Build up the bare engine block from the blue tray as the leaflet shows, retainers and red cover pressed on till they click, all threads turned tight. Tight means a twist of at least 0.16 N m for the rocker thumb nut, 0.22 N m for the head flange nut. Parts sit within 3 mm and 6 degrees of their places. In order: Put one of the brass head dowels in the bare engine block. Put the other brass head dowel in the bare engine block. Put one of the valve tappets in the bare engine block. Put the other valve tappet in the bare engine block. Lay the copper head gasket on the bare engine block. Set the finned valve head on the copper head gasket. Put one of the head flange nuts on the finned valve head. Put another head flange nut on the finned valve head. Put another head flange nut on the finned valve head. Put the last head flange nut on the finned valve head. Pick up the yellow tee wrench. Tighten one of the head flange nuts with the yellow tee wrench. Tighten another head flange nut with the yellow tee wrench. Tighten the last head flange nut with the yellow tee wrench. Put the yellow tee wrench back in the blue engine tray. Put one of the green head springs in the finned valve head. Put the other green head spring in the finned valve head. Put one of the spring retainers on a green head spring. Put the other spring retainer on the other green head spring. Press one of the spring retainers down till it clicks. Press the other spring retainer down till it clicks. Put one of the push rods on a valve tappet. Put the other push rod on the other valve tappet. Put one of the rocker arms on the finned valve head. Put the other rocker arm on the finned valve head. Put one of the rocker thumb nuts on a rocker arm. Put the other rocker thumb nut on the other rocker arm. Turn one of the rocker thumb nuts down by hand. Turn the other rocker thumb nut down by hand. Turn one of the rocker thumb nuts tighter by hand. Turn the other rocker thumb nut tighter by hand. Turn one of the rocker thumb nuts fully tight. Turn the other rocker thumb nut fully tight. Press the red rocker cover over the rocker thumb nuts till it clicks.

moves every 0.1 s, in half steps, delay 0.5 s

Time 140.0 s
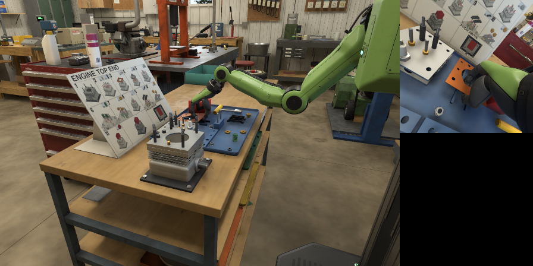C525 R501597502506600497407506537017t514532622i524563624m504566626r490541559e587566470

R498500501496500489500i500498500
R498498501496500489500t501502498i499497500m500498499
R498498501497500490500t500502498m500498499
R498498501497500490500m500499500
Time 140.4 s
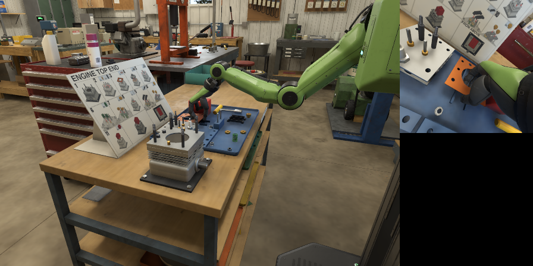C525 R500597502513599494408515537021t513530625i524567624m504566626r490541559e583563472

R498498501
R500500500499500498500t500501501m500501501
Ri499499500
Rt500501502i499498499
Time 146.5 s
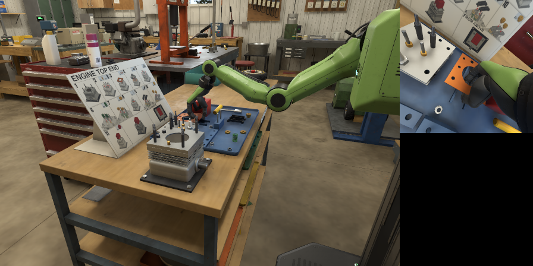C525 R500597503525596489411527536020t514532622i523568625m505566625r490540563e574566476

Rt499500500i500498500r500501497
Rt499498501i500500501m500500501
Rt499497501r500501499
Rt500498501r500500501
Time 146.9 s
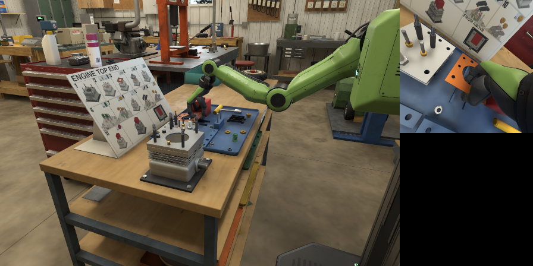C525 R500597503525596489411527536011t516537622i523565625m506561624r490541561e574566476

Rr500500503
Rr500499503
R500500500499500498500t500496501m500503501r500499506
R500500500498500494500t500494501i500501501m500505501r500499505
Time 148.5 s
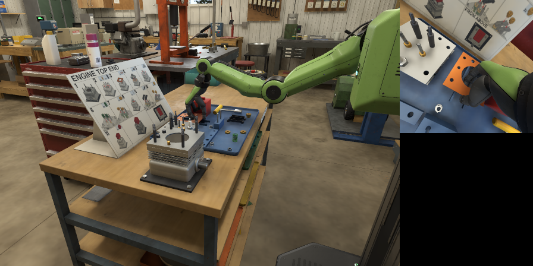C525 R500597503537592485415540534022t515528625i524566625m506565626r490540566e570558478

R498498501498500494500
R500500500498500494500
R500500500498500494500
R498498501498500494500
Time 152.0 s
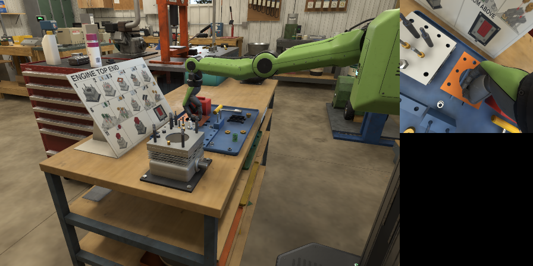C525 R500596503553582478424558530000t517546620i522557623m506557622r490540561e561537481

hold
R500496500501500502500t500491500i500509500m500509500
R500490500501500504500t500490500i500510500m500510500
R502488499502500506500
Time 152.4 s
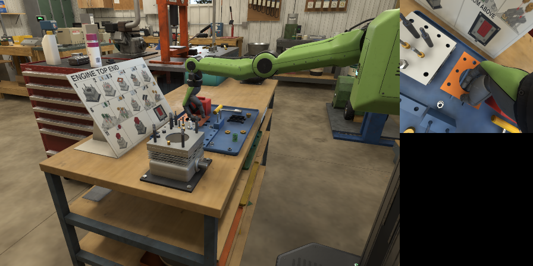C525 R500596503553582478424558530015t515532624i524562625m506562625r490540566e561537481

R503486501502500508500
R503484501503500510500
R504484499506500511500
R506490498507500515500
R506494498509500520500
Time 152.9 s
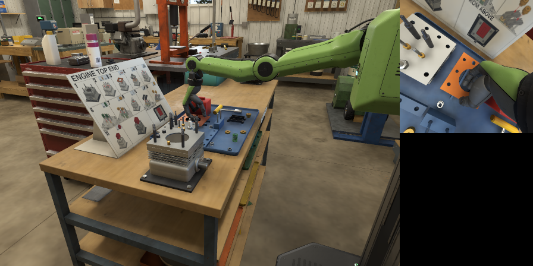C525 R500594503551583479423555531034t515523625i524571625m506571625r490540566e562542481

R508496498510500524500
R507496496511500528500
R507498496511500528500
R509498495511500528500
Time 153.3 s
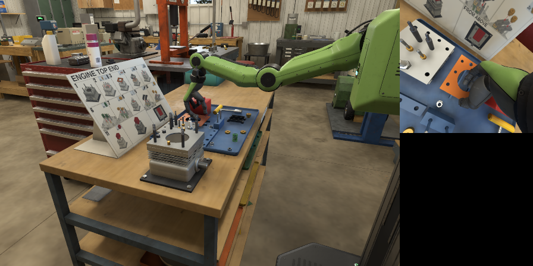C525 R500592503543588482418547533035t515522624i524572625m506572625r490540566e566552479

R509498495511500528500
R509498495511500528500
R509500495512500530500
R511500496514500529500
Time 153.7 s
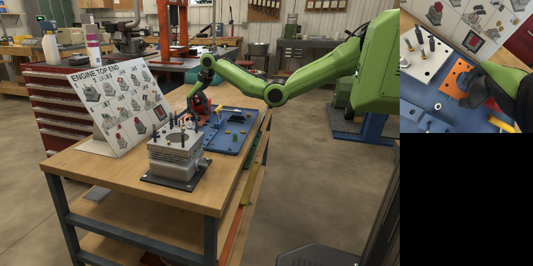C525 R501591503527596489411529536035t515522624i524572625m506572625r490540566e572562477

R511500496513500527500
R511500496511500528500
R511504494510500526500
R509508495510500524500
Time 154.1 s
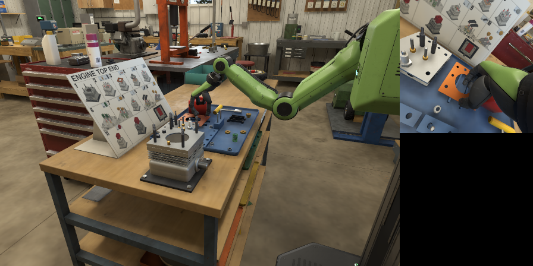C525 R502591502506600497408507538035t515522624i524572625m506572625r490540566e581574473

R507514496509500522500
R508520498508500518500
R504526499504500513500
R500526500502500508500
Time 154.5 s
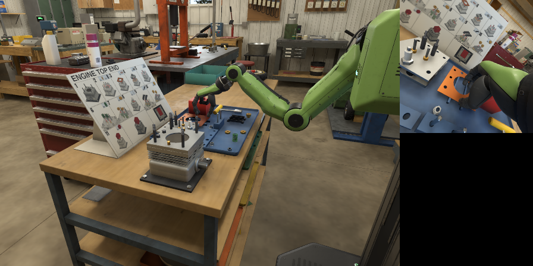C525 R504591502485599507409484537035t515522624i524572625m506572625r490540566e591583469

R490520503
R483508505
R479502507
R478500509
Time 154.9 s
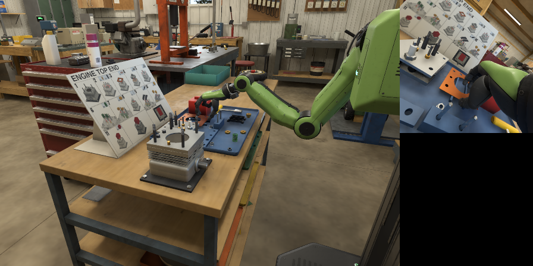C525 R505594501470595513412468536035t515522624i524572625m506572625r490540566e600589465

R480500509
R482500508
R485500505
R489498504t501501500
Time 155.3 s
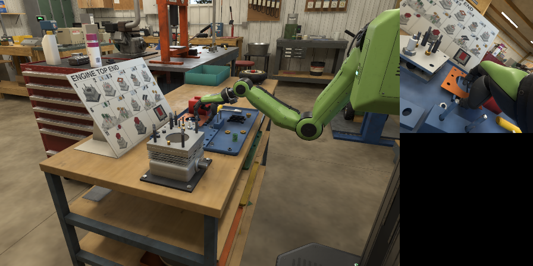C525 R502597502468594513413466536036t515521625i524572625m506572625r490540566e602590464

hold
hold
Rt501505499
Rt501506499
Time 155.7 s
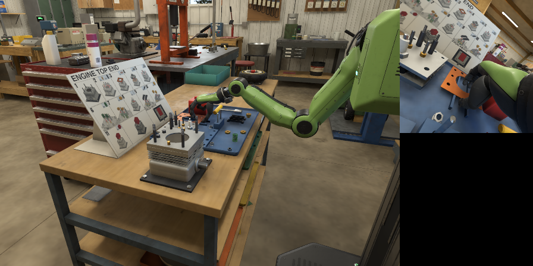C525 R498597504469594513413466536036t515520625i524572625m506572625r490540566e598588465

Rt501507499
hold
Rt502508499
R496500501t502509499
hold
R496494501t501510499
R496486501
R496482501t501511499
R496482501
R494480502t502512498
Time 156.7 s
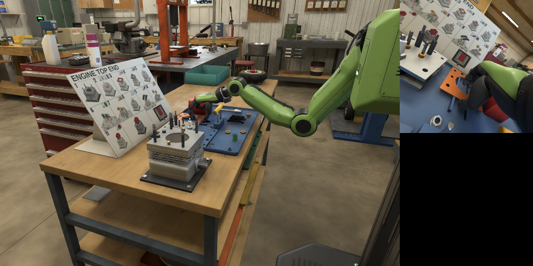C525 R497597504469594513413466536039t515518624i524572625m506572625r490540566e597587466

R490478503
R487476504t502512498
R487476504t500504499
R489476504t499499500
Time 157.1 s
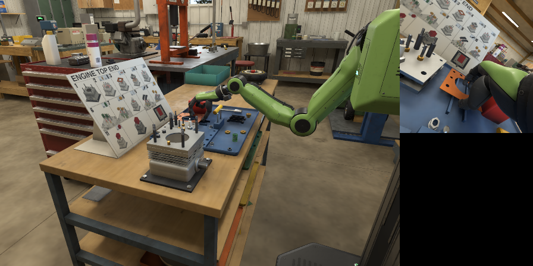C525 R497594504469594513413466536038t515519625i524572625m506572625r490540566e596587466

R489478504t499497501
R492488502t499496501
Rt499496501
Rt499496501
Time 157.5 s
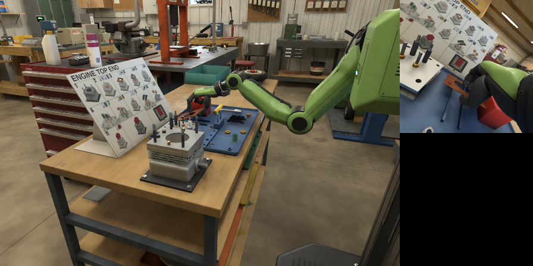C525 R495590505468594513413466536028t517529623i524572625m506572625r490540566e594585467

hold
Rt500498500
hold
hold
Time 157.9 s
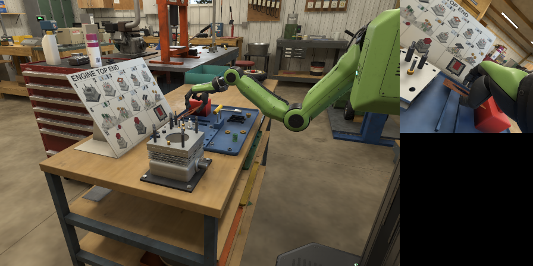C525 R493586505468594513413466535031t515525624i524572625m506572625r490540566e591583468

hold
R490484503
R480470509
R474464510
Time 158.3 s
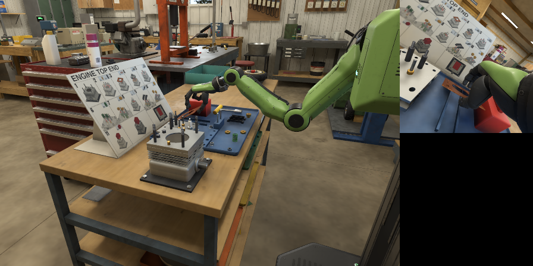C525 R494586505468594513413466535035t515522625i524572625m506572625r490540566e591583468

R472468511
R470470512500500500500
R471474509
R483484505
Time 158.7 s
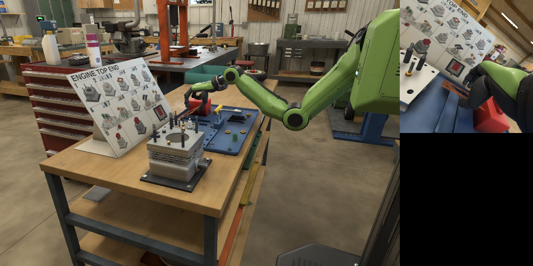C525 R492584506468594513413465535036t515521624i524572625m506572625r490540566e590583469

hold
hold
hold
hold
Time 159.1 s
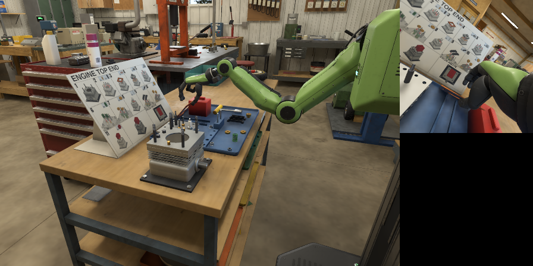C525 R485577508468594513413466535036t515521624i524572625m506572625r490540566e582575472

Rt500505500i500496500m500496500
Ri500495500m500495500
Rt500505500i500495500m500495500
Rt500505500i500495500m500495500
Rt500505500i500495500m500495500
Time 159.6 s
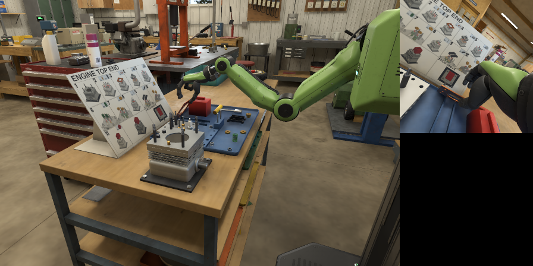C525 R485576509468594513413466535036t515521624i524572625m506572625r490540566e581575472

Rt500505500i500495500m500495500
Rt500505500i500495500m500495500
Rt500505500i500495500m500495500
Rt500505500i500495500m500495500
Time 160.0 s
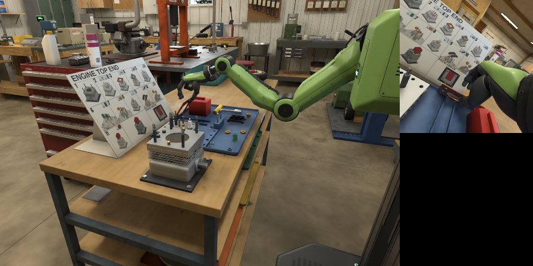C525 R485576509468594513413466535026t515526624i524567625m506567625r490540566e581575472

Rt500505500i500495500m500495500
Rt500506500i500495500m500495500
Rt500506500i500494500m500495500
Rt500506500m500496500
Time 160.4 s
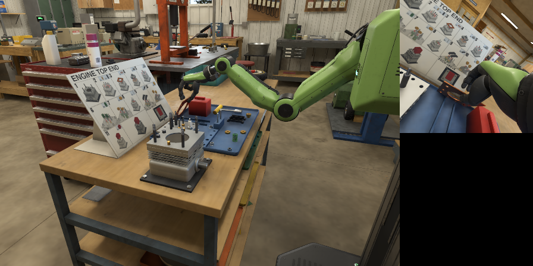C525 R485576509468594513413466535012t515532625i524559625m506559625r490540566e581575472

Rt500506498i499497499m500498499
Rt502517493i498494497m500493496r500500498
Rt503526487i497489494m499489493r500500497
Rt503527486i497487493m499487492r500500497
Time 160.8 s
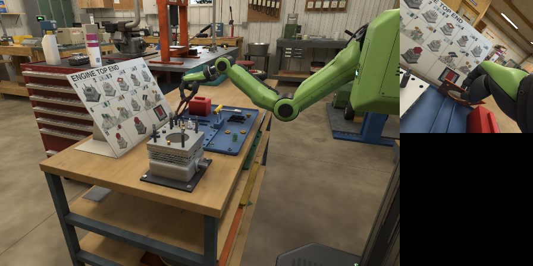C525 R485576509468594513413466535001t515538625i524553626m506554626r490540566e581575472

Rt503527487i496486494m498487492r500500497
Rm498487493r500500497
Rr500500497
Ri498487494r500500497
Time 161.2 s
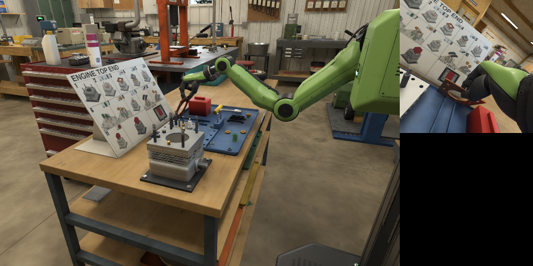C525 R485576509468594513413466535000t515540624i524552625m507553625r490540565e581575472

hold
Rm504489494r500501497
hold
hold
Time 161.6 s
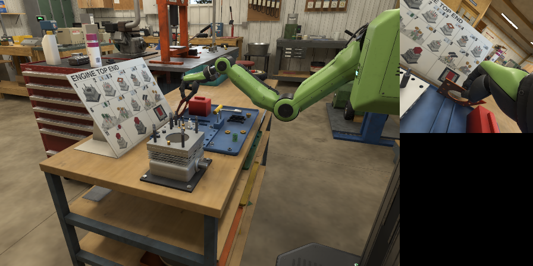C525 R485576509468594513413466535000t514540624i522551625m504552625r490540561e581575472

R501492497501500502500t502528487r500501499
R503482497501500504500
R505474496502500508500
R508472498506500511500
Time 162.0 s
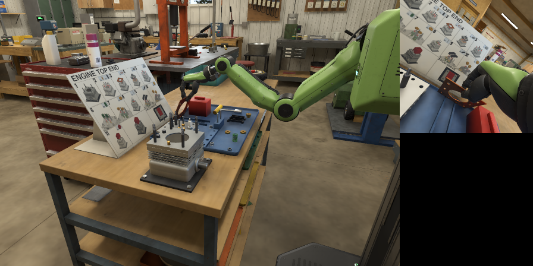C525 R485576509468594513413466535000t515540624i523551625m507551624r490541557e581575472

R506482498
R502492499
hold
hold
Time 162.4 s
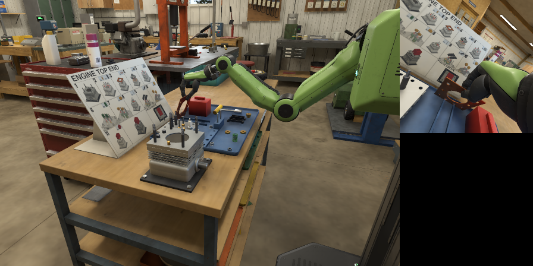C525 R485574508466593514414464535000t516540624i523551625m509551625r490542556e582575472

hold
R504494499502500508500i497488495m496488493r500501500
R507486496505500515500
R513480494509500520500
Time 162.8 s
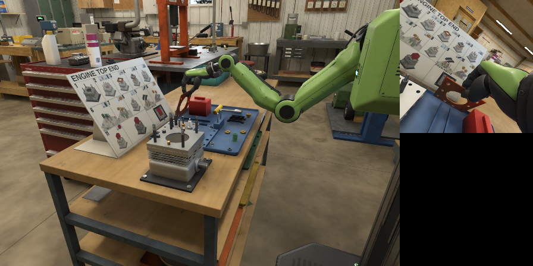C525 R486571508463591516415459534000t516540624i523551625m509551625r490542556e583576472

R515474493510500524500
R515474493511500528500
R513474494511500528500
R515474493511500528500
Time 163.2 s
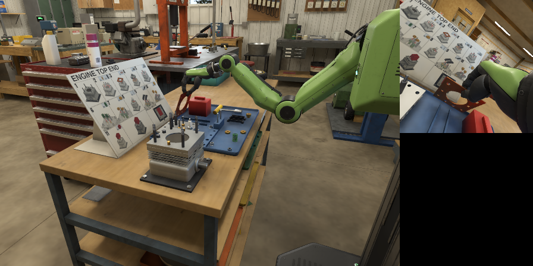C525 R486570508460590517417456534000t516540624i523552625m509551625r490543556e583576471

R515474493512500530500
R515476493512500530500
R515476493513500527500
R517478493513500527500t503527487i497487494m496487492
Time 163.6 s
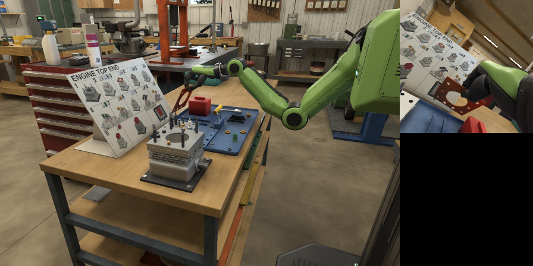C525 R489564507444580523426439530000t516541624i523552626m509551625r490543556e589582469

R517480493512500530500
R517482493512500530500
R515482495512502530500
R515482495511502528500
